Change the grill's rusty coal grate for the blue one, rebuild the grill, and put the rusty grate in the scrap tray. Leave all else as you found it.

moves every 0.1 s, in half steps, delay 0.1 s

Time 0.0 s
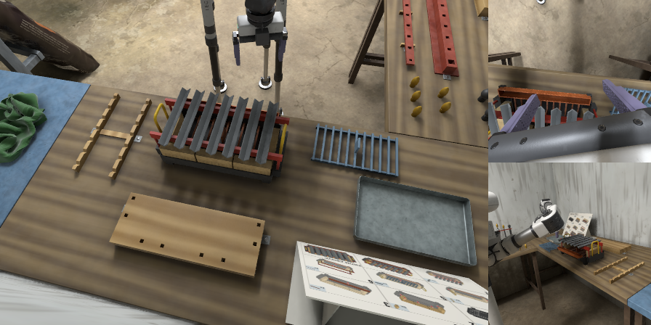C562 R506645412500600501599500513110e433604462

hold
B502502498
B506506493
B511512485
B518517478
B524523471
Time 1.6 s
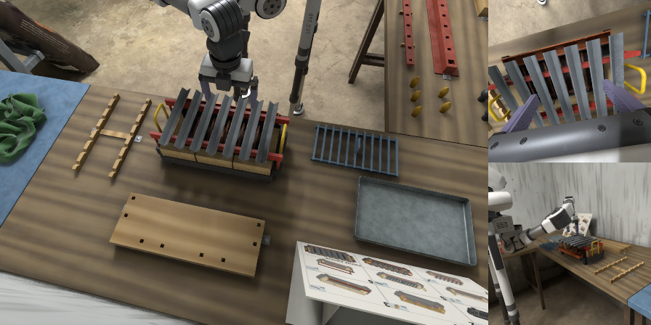C562 R484645371501600500597499475110e435604445

B534533458
B530529463
B526524468
B520519475
B514514482
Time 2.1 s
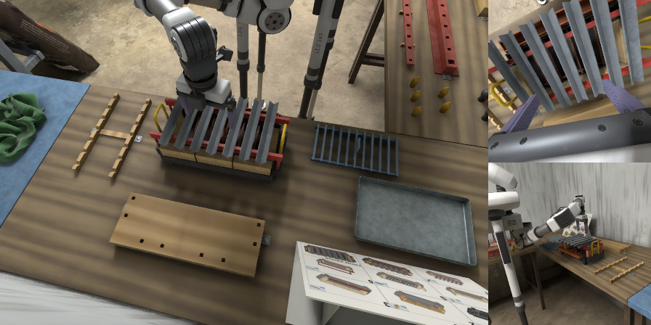C562 R473646359501600500593499462110e434604439

B508509489
hold
hold
hold
hold
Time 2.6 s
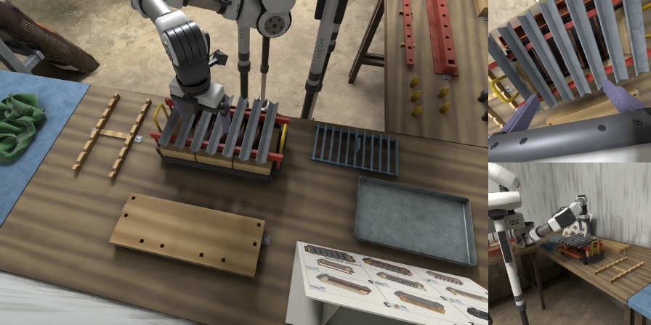C562 R471645358501600500592499461110e434604438

hold
R491498508500498500460
R481496518500496500460
R464498534500492500460
R446500549500488500460
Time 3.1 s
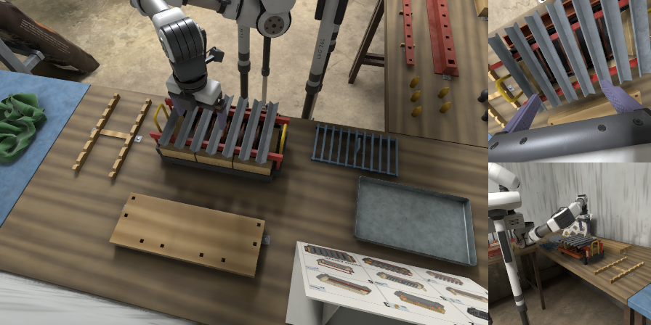C562 R467645362501600500593499464092e433605443

R429506563500484500460
R422514568500482502460
R431530563500484502463
R448542549500488500500e496528562
R469542529502492500500e503504544
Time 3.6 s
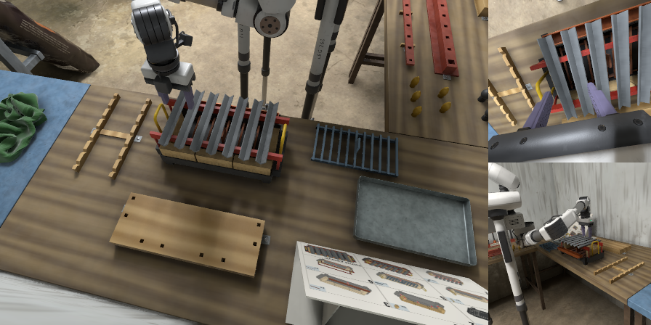C562 R450651378500600499597499477046e429614463

R484534513e507484527
R493522505
R498514502
hold
hold
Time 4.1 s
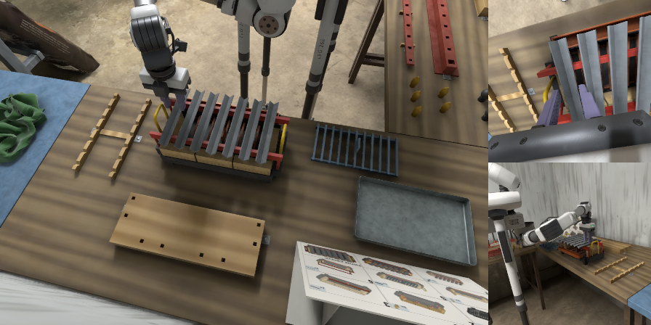C562 R448657380500600500598500479033e430613467

hold
R500508500
R500516498
R500522498
R502524500
R502520500
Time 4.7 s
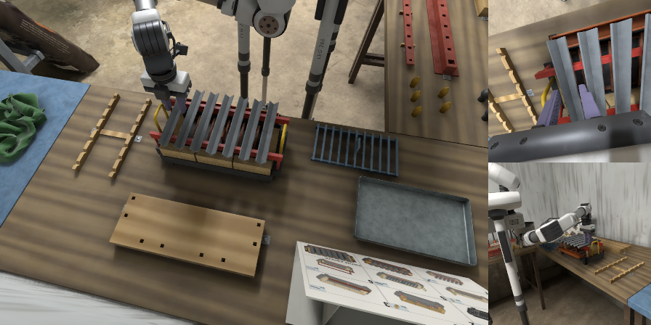C562 R448660379500600500598500478033e430615466

R500512500500500500485
R500506500
hold
hold
hold
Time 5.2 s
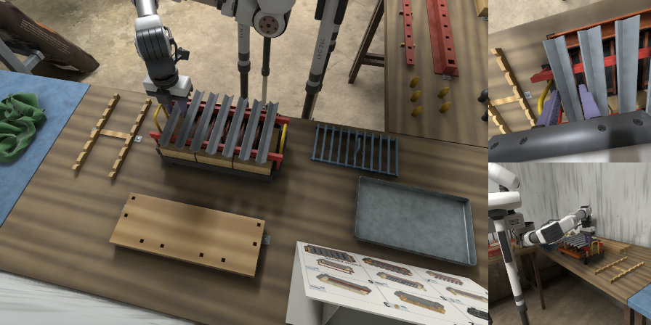C562 R448662379500600500598500479033e429616467

hold
R500496500
R500486500
R498472500
R493454495498508500500
R482444489498518500500
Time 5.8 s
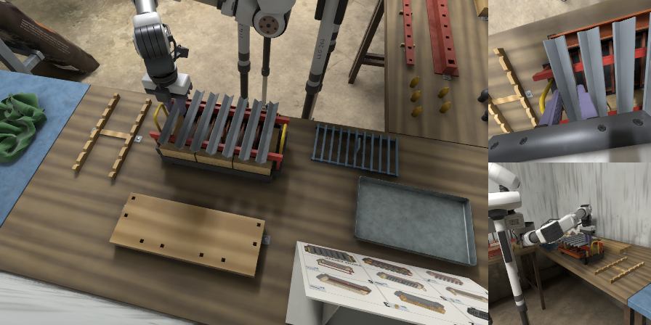C562 R448659379501600500598500478028e430614466

R464456481500534500500
R446476472500548500500
R427492461500558500500
R413496454498562500500
R404498449498564502500
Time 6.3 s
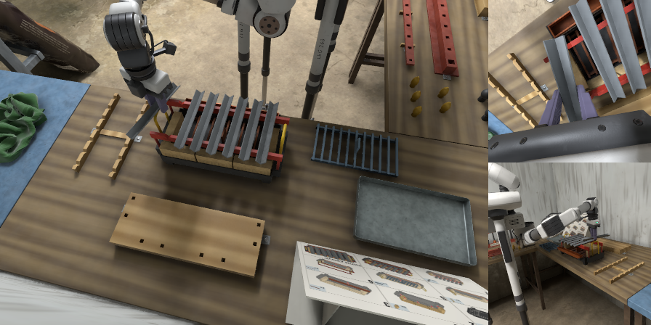C562 R434651372501600500581499441028e431608459

R400500448498566502500
R400512446498566502500
R400528446498564502500
R400552448500564500500
R403572450500566500500
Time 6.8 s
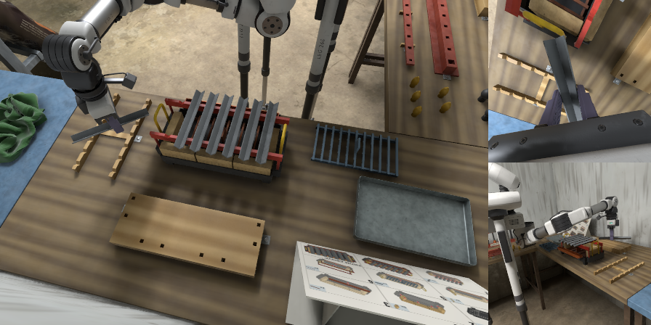C562 R407655358501600500533500406028e431611442

R413584454498564502500
R427584461499558504500
R448576474498546502500
R466564482500532502500
R482552491500516502500
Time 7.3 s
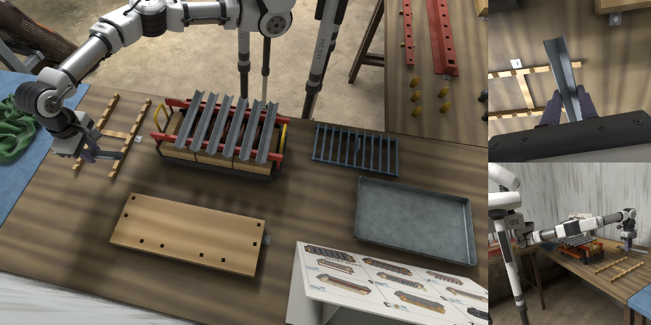C562 R388676348500600500483500401028e432622427

R495540495
R498526500
R500514500
R500506500
hold
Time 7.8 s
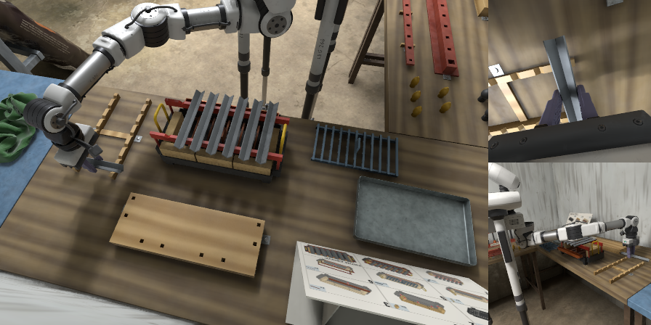C562 R387684348500600500479500402028e431626426

hold
hold
R498506502
R498514502
R498520502
R500518500
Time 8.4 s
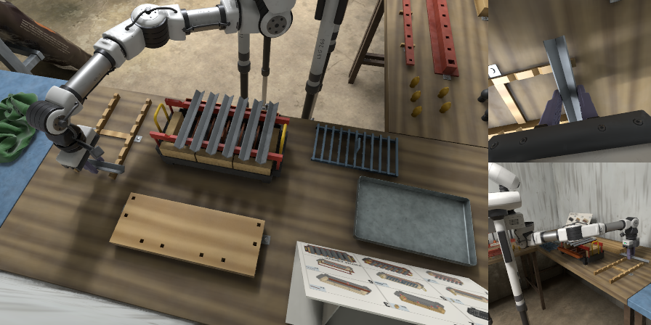C562 R386687348500600500479500402028e431627427

R500512500
R500508498500500500510
R500504500500500500506
hold
hold
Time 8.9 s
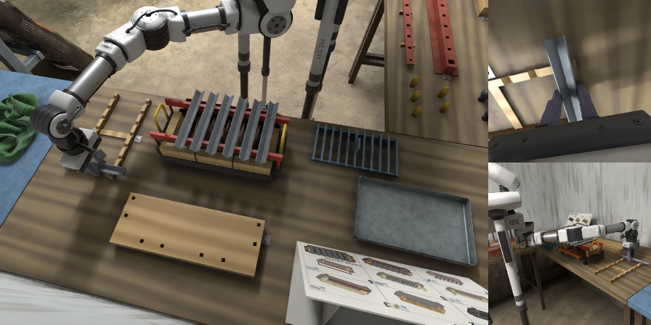C562 R386689348500600500479500402038e431628427

R500498500
R500486500
R504468499
R515442505500492500500
R529420513500482500500
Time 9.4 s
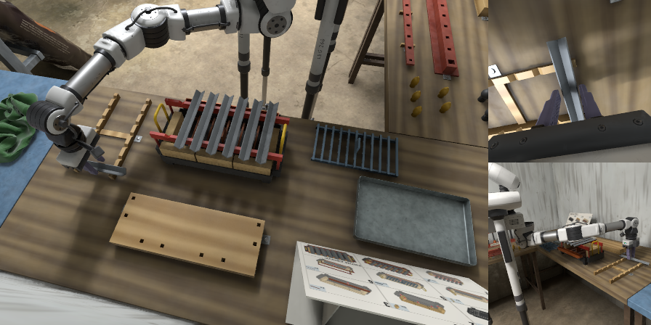C562 R388682348500600500481500402034e431625428

R554406524500466500500
R578402532500450500500
R593406539500442500500
R600414542502438498500e506444564
R602436541502436498500e505460558
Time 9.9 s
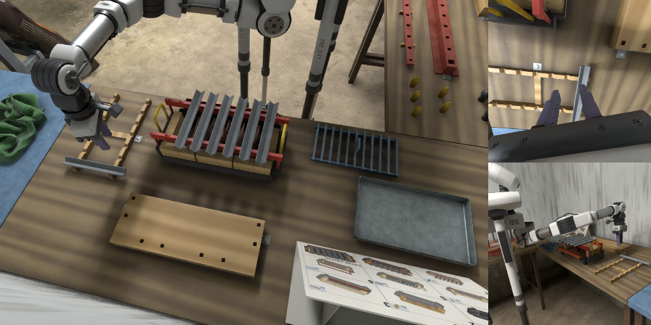C562 R405659356499600499519499402034e431613440

R604460541502436498500e503478556
R602482541502436498500
R602496541502436498500
R602502541502434498500
R602502541502434498500
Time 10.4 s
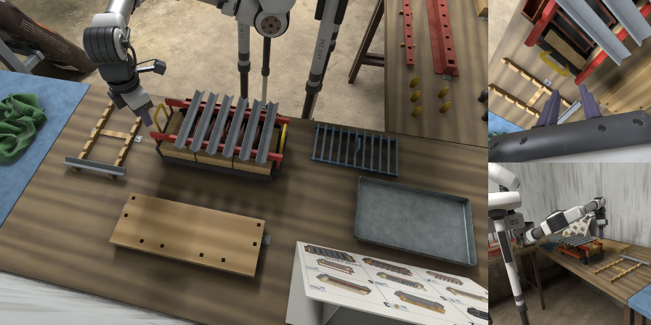C562 R435652368500600500575500434034e431607457

R600502542502438500500
R595508538500442500500
R577522530500452498500
R555536522502464498500
R531542512502480498500
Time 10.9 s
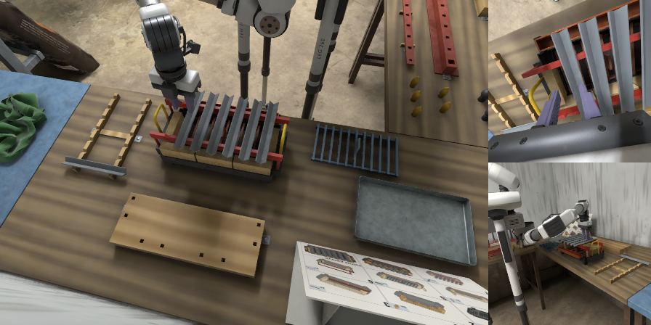C562 R457656377500600500597500475034e430612461

R513538504
R502528500
R500518500
R500508500e500498502
hold
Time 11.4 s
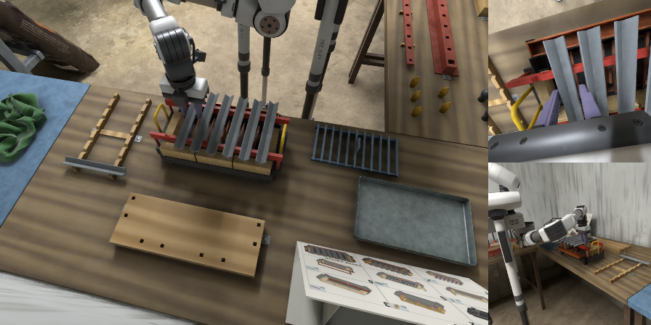C562 R459662377500600500598500478034e429615462

hold
hold
R500500500500500500485
hold
hold
hold
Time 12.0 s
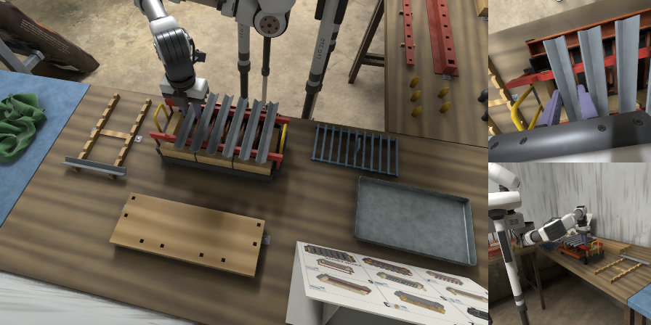C562 R459662377500600500598500478028e429614462

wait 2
R500492500
R500480500
R496462499500504500500
R485446495500510500500
R466448490500524500500
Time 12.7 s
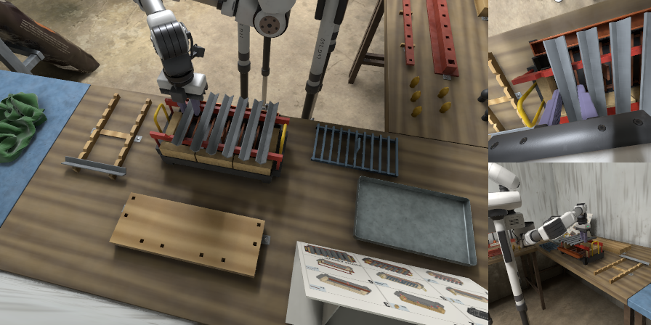C562 R457655377500600500597500475028e430611461

R442468485500542500500
R418486479500554500500
R403496474500562500500
R397498471498564502500
R395498472498566502500e504486479
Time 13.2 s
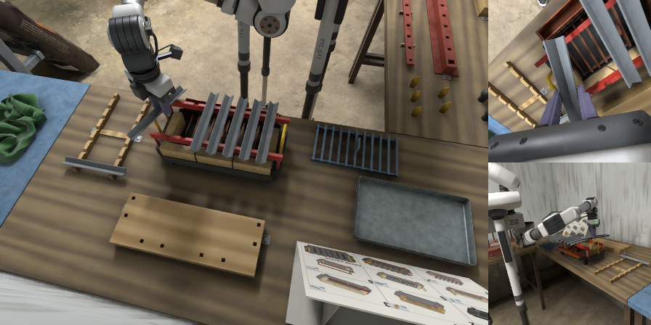C562 R436651371501600500573500432028e431607459

R395500472500566502500e504488471
R392502470500566502500e503494463
R392514470498566502500
R392534470498566502500
R397560471498564500500
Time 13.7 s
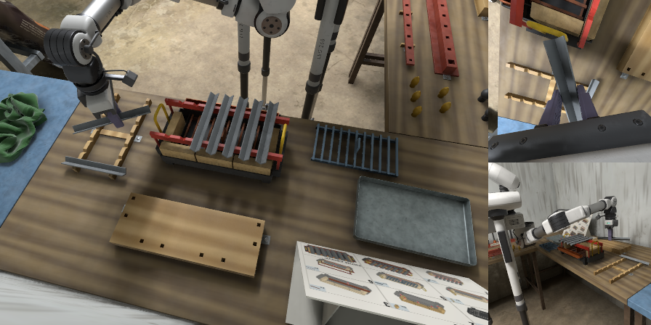C562 R407654363501600501520500402028e431608449

R405582474500560500500
R422592479500552502500
R446592484501538504500
R469584490498522502500
R489572496
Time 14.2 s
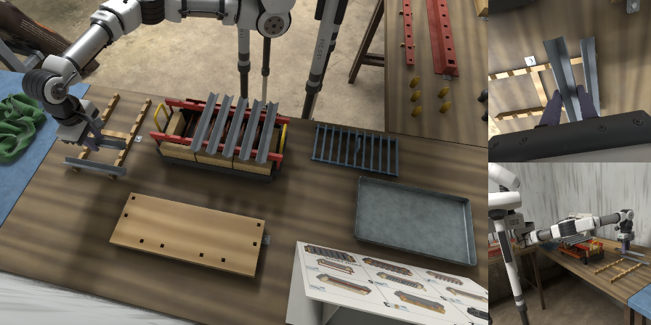C562 R389677359501600501480501402028e429620439

R498558498
R500544500
R500532500
R500520500
R500510500
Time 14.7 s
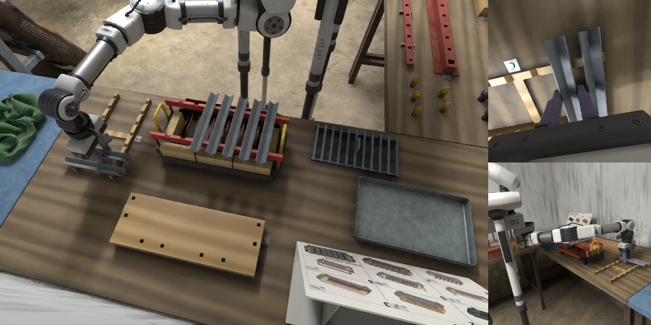C562 R389688359501600500479500402028e428625440

hold
hold
hold
R500500500500500500510
R500500500500500500506
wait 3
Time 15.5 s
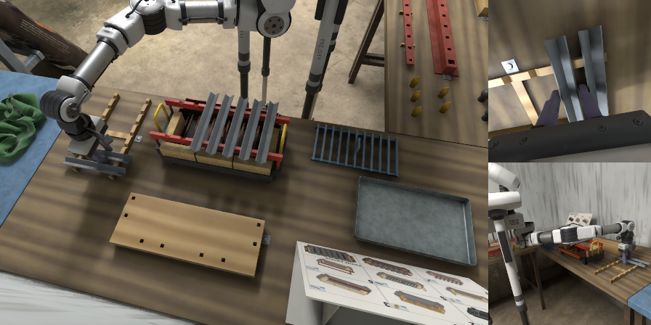C562 R389689359501600500479500402038e428625440

hold
hold
hold
R502492500
R502478500
R511452502500496500500
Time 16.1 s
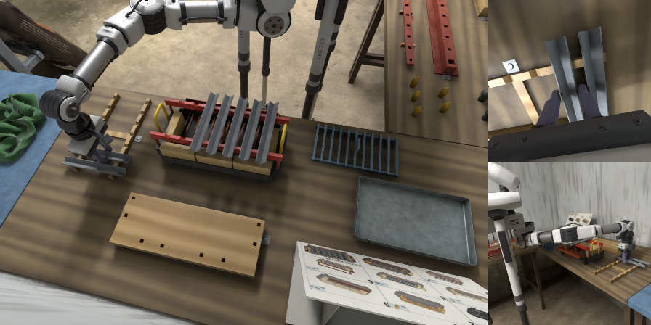C562 R389687359501600500479500402034e428624440

R525426505500488500500
R551408510500472500500
R579402517500458500500
R598404522500446500500
R608408522502440500500
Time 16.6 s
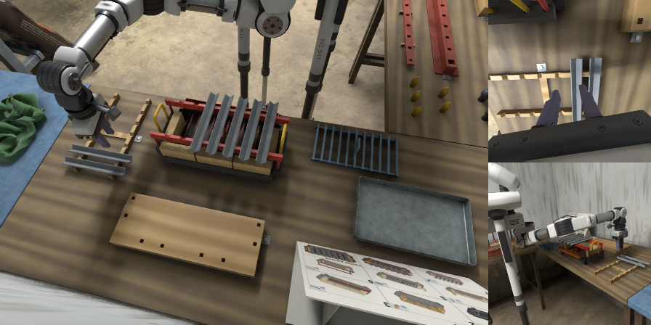C562 R405663362500600500509500400034e430612448

R610426521502438500500
R610452521502438500500
R609476524502436498500
R608492522502436498500
R608500522500438498500
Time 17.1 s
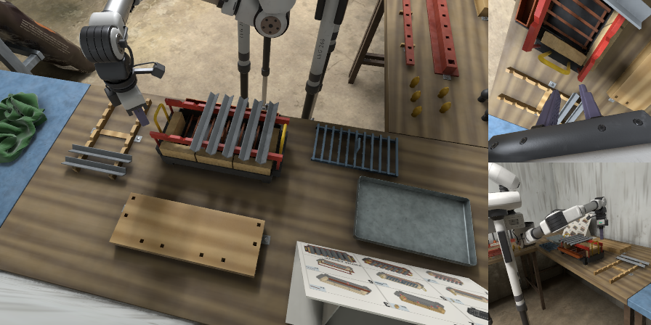C562 R434651368500600500562500421034e432606457

R610502521500438498500e498504513
R611502523502438498500e498502502
R610502521502438498500e497506494
R600512519500444498500
R580528515500456498500
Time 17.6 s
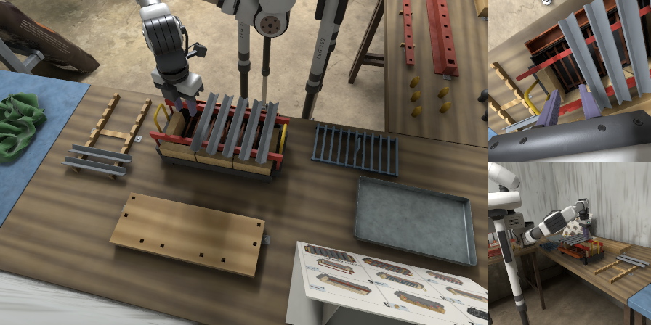C562 R460652373500600500592500461034e432606458

R553538510502472500500
R527542505502486500500
R511536502
R502524500
R500512500
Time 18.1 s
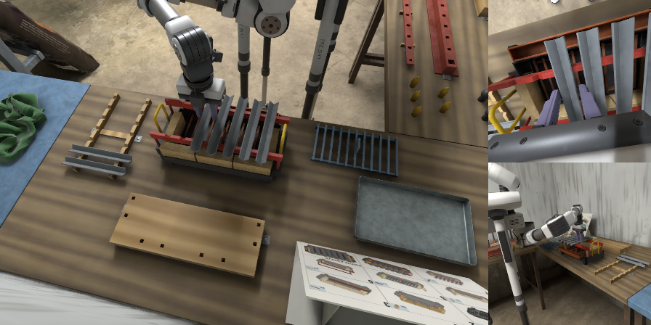C562 R469661375500600500598500478034e430612455

R500506500
hold
hold
hold
R500500500500500500485
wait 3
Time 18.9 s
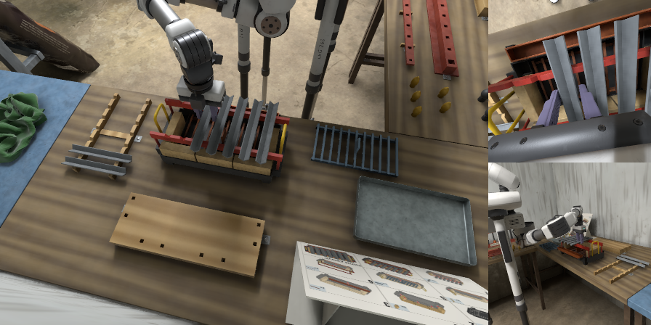C562 R469662375500600500598500478029e430612455

hold
hold
R502492500
R502478500
R494462499500504500500
R482446500498512500500
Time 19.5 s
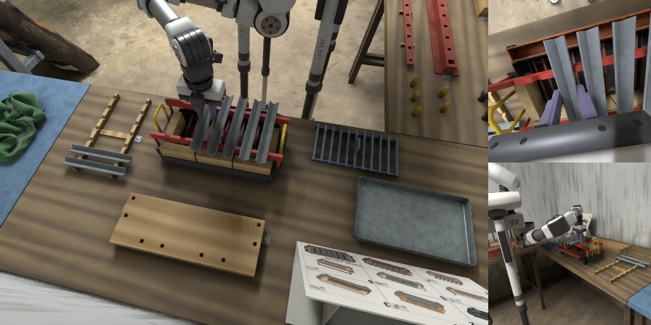C562 R470659375500600501598500478028e430610455

R459450498498528500500
R432468495500546500500e509476525
R407488494502558500500e507482527
R388496491500562500500e505490524
R378498491498564500500e503494516
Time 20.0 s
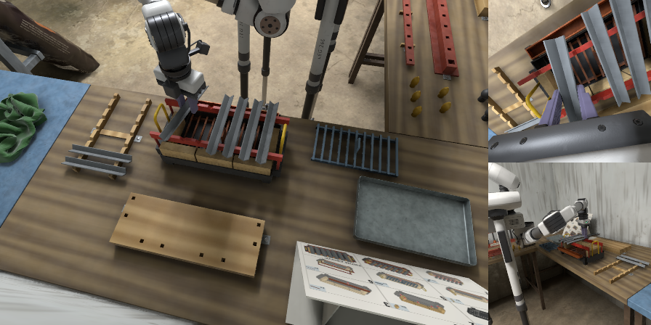C562 R453651374501600501583500444028e432605461

R374498492498566500500e504494507
R374500492500568502500
R374500490500568502500
R374510490500566502500
R374528490500566502500
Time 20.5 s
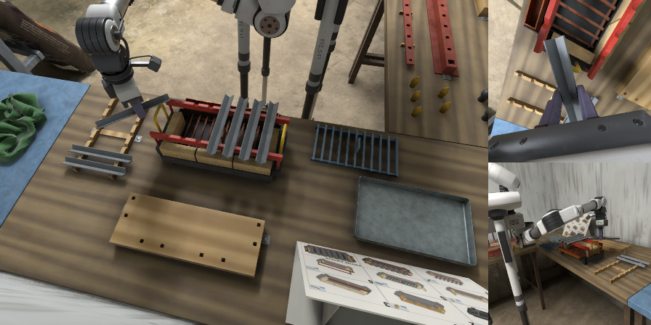C562 R422651371501600500541500409028e432605460

R384554490498564502500
R400578491498560502500
R425592494500548502500
R454594495500532502500
R475586497500518502500
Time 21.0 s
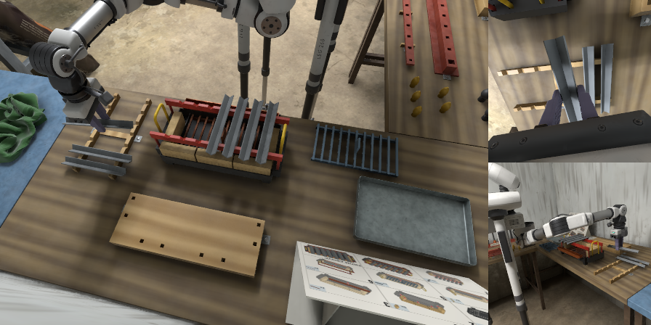C562 R393669370501600501483501401028e429615452

R491572498
R500558498
R502546498
R500534500
R500522500
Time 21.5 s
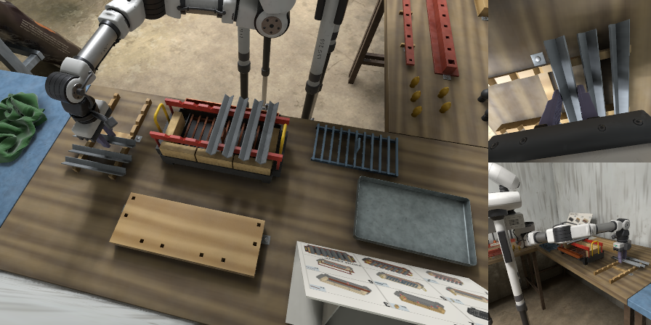C562 R391686369501600501479501402028e427623451

R500510500
hold
hold
R500500500500500500510
R500500500500500500506
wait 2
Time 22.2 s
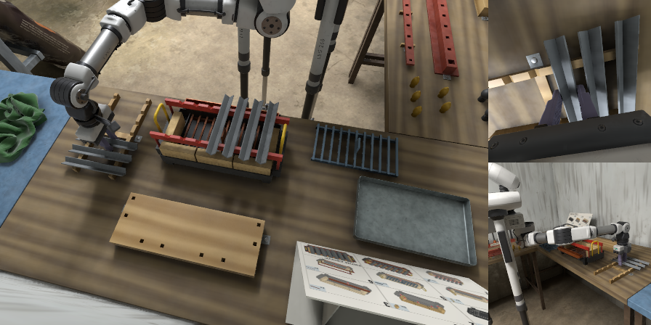C562 R391688369501600501479501402032e427624451

hold
hold
hold
hold
R500498500
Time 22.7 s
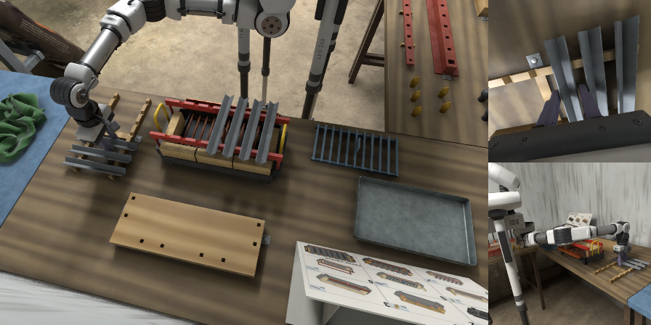C562 R391688369501600501479501402034e427623451

R500486500
R504468499498498500500
R516442501498492500500
R535422501500484500500
R562410502500470500500
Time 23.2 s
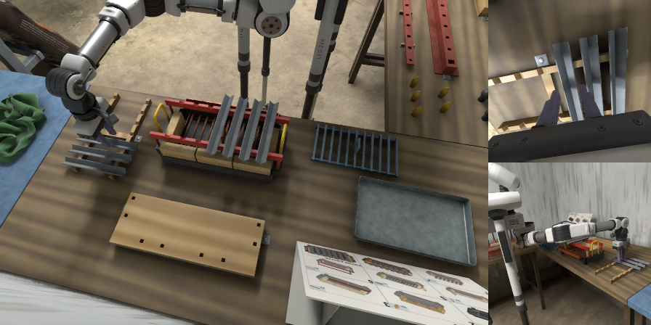C562 R395677369500600500485500401034e428618453

R584406504500458500500
R601406505502450498500
R607414505502446498500
R611436505500444500500
R609460505500444500500
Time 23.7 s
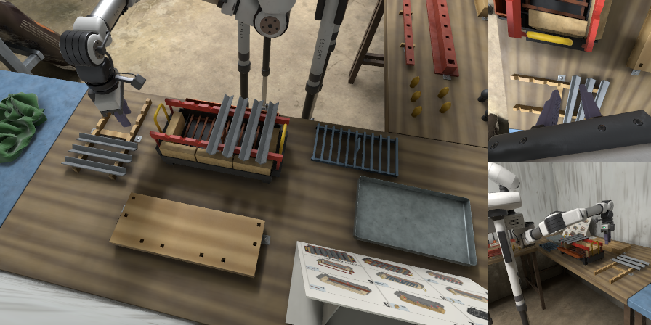C562 R421654370500600500529500404034e432606459

R609482505502444498500e505488507
R609496503502442498500
R609500503500442498500
R609502503500444498500
R609502503500444500500
